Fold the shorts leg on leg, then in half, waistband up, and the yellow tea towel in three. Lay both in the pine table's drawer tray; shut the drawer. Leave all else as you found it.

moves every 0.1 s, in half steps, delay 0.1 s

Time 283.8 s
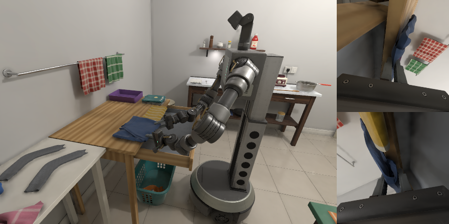C525 R479649512407519467523597492020e586623579 L468648476423523559477403508007e545586401

R500500500500500500491
R500500500500500500490
R501502502502500499494
R499504503502500499494
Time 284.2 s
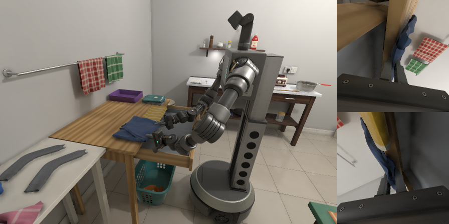C525 R479648512407519467523597491013e586623579 L468648476423523559477403508008e545586401

R499502503500500500493
R499504503500500500494
R499504503499500498495
R498504501499500498495
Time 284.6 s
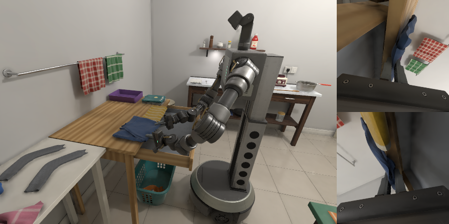C525 R479648512407518467522597492011e586623579 L468648476423523559477403508008e545586401

hold
hold
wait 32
Re490496508
Re471488520
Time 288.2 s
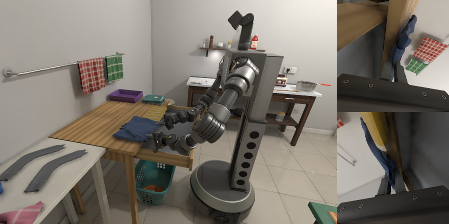C525 R479648512407518467522597491011e586623579 L468648476423523559477403508008e545586401

Re455480530
R499504503502500499500e450474532
Re448472528
Re447468524
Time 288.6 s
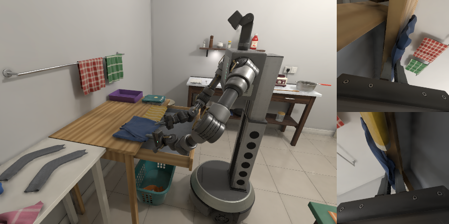C525 R479648512407518467522597491011e579620584 L468648476423523559477403508008e545585401

Re448466520
Re448464514
Re449462511
Re449460507
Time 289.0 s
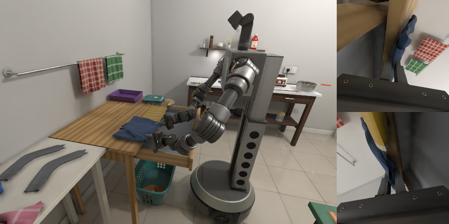C525 R479648512407518467522597492011e569613588 L468648476423523559477403508008e545586401

Re450456502
Re453454497
Re453454493
Re456454490
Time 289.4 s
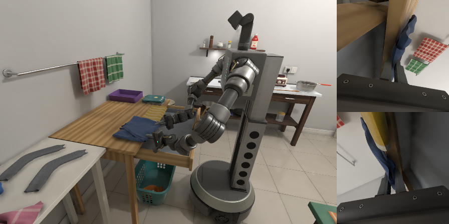C525 R479648512407518467522597492011e560605588 L468648476423523559477403508008e545585401

Re457452485
R497502503e460450482
R499496503500502494500e466454493 L502496499499500496500
R503488501498502488500e472462512 L504486499497500491500
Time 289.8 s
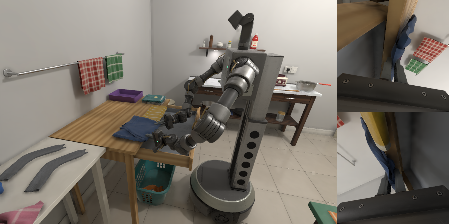C525 R479648512408518467522597492011e551596585 L468648476423523559477403508008e545585401

R510476499494500481500e473464532 L507472496494500483500
R515460495492500475500 L511456496492500475500
R517452494490500472500 L517448494490500470500
R519448494490500470500 L520446495489502468500
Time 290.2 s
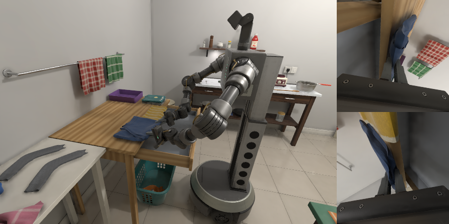C525 R481643512411530466536593487011e546588591 L470642476427536558464407512008e544577395

R519448494488498470500 L520446495490502470500e493420468
R519448494488498470500 L517446494488500472500
R518446496490498472500 L515444495488498472500
R518446496492498475500e509502533 L518444496491498474500
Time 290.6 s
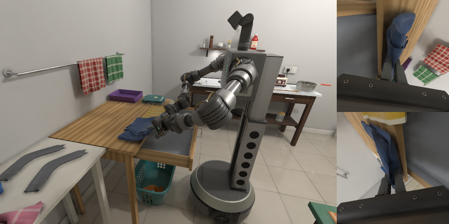C525 R485632510419545463554582481011e544584602 L473631474436554555446418519008e544562389

R520446495492498477500e509506520 L518444496492498475500
R519448494492498477500e510512509 L518446496492498477500
R516448497494498477500 L518446496492498477500
R514448497493496475500 L518446496492498475500
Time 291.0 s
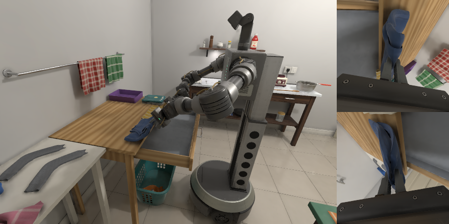C525 R488621509427555459566571477010e546585607 L477620474445567550433429522008e543551386

R515448499492496477500 L518444496492498477500
R515448499492496477500 L516444497492498477500
R513444500495496480500 L516444499493498479500
R509444501497496484500 L515444499494496483500
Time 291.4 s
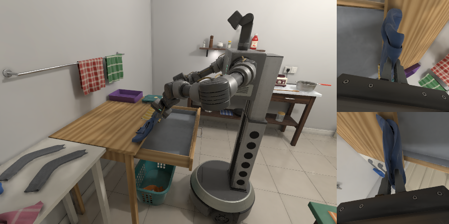C525 R491612509436562455576560476010e546587603 L480610473454576547424440524008e541543387

R508444504497496486500 L516444503495496487500
R509444508498494488500e470440498 L515442507496496489500
R511456520498494488500e473436520 L516456516496494489500
R510480535497492486500e484448546 L517478530495492487500
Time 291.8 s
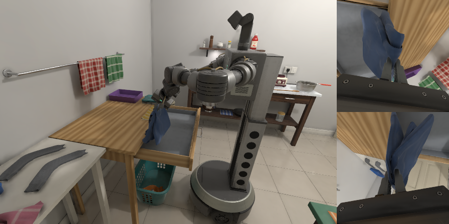C525 R493599510445567451583551477010e541578600 L483598473462582543417449523008e538536389

R509502545497492486500e497468558 L517502545496492489500
R507518552497494491500e509488563 L513518550497494492500
R507528552498494494500 L513528550500496494500
R506536549499494496500 L514534546500496494500
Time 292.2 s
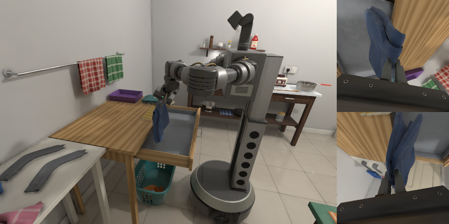C525 R494600519452570448587544480010e540571610 L486599482465585539413455520008e530534396

R505542539499496496500 L511540538499496496500e466514537
R502548531 L506548530e476520529
R503548520 L502546518e487524517
R502540512 L501540510e492520509
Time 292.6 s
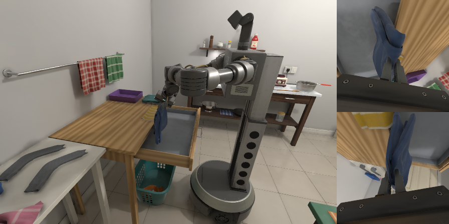C525 R495607526455571446589543482010e545577619 L488606489466586538411458518008e524537403

R500522506 L499522503e498510505
R501510502 L503510501
hold
hold
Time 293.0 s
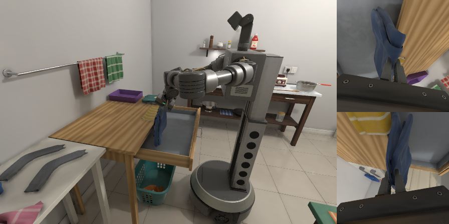C525 R495614527455571446589543482010e548581621 L488612490466586538411457518008e523540405

hold
hold
hold
hold
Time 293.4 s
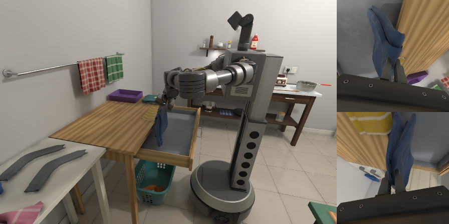C525 R495613527455571446589543482010e548581620 L488612490466586538411457518008e523540405

hold
L500498500
hold
hold
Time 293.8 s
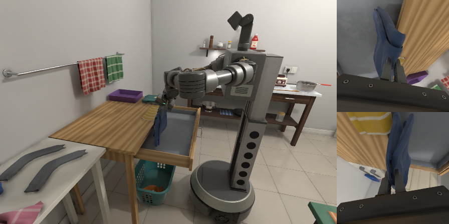C525 R495613527455571446589543482010e548581620 L488612490466586538411457518008e523540405

hold
hold
hold
hold
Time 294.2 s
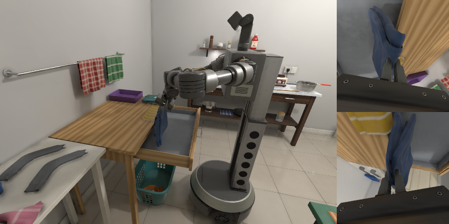C525 R495613527455571446589543482010e548581620 L488612490466586538411457518008e523540405

hold
hold
hold
hold
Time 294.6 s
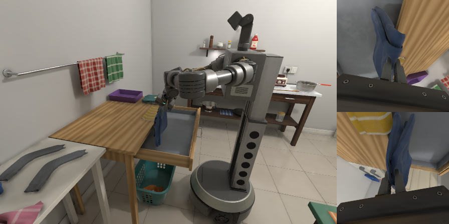C525 R495613527455571446589543482010e548581620 L488612490466586538411457518008e523540405

hold
hold
hold
hold
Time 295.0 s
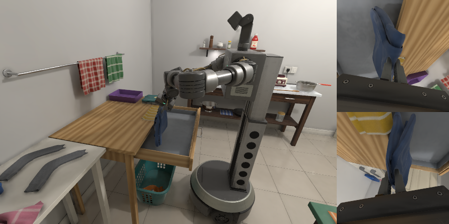C525 R495613527455571446589543482010e548581620 L488612490466586538411457518008e523540405

hold
hold
hold
hold
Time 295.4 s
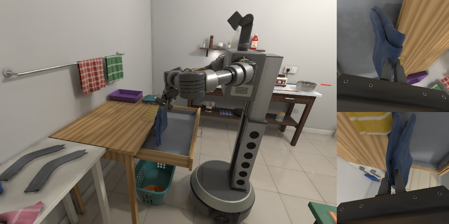C525 R495613527455571446589543482010e548581620 L488612490466586538411457518008e523540405

hold
hold
R496498501 L496498501
R489498504 L488498502501500502500
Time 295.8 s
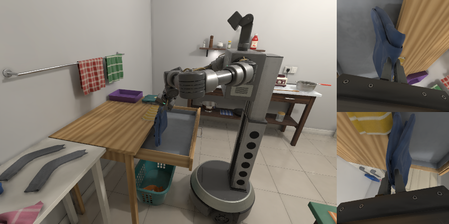C525 R495613527455571446589543482010e548581620 L488612490466586538411457518008e523540405

R481496506501500504500 L480496505501500504500
R475496507 L475498507501500504500
R473498507502500506500 L471496508502500506500
R471498508502500506500 L471498508
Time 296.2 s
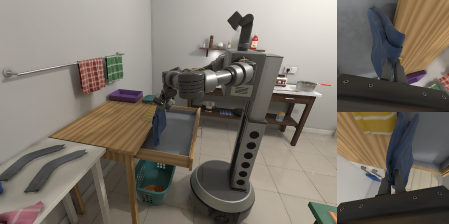C525 R490613528453570447588544482010e547581620 L484611491465585539412456518008e522540405

R474500509 L472498505499500504500
R474500509 L473498507
R473502507 L473500507501500502500
R475502507 L473502507
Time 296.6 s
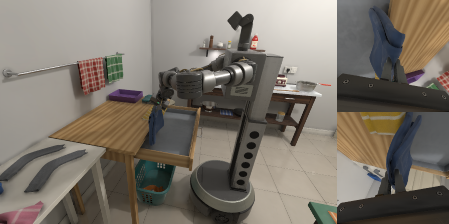C525 R485613530452570447587547482010e547580620 L478611493463584539413453518008e521541407

R479502505 L478504503
R485502505 L484502503
R492500503
hold
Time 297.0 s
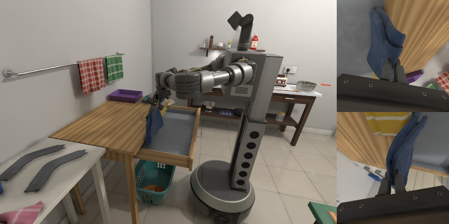C525 R481614531452570447587547482010e546579619 L473612494463584539413453518008e520542409

hold
hold
hold
hold
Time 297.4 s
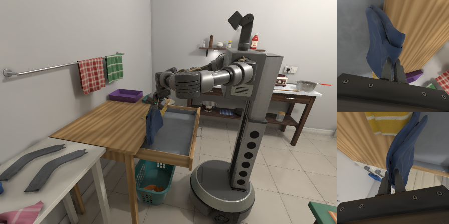C525 R481614531452570447587547482010e546579619 L474612494463584539413453518008e520542409

hold
hold
hold
hold
